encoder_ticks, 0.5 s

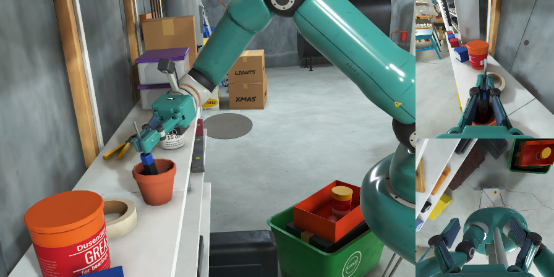R joints -52 31 69 -12 96 52, 365 74 1162, 0 0 -100, 0 -100 0, 96. L joints 18 28 103 -92 93 -42, 395 571 1023, -32 91 -27, 94 33 0, 4. Torso joints 503. Camera -175 921 1257, 71 -62 -34, -68 -73 -7
1462,2396,2830,1907,3145,2638,96,2249,2372,3217,1003,3106,1565,4,503

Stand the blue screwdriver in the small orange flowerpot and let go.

1462,2396,2830,1907,3145,2638,96,2252,2379,3217,1002,3105,1572,42,503
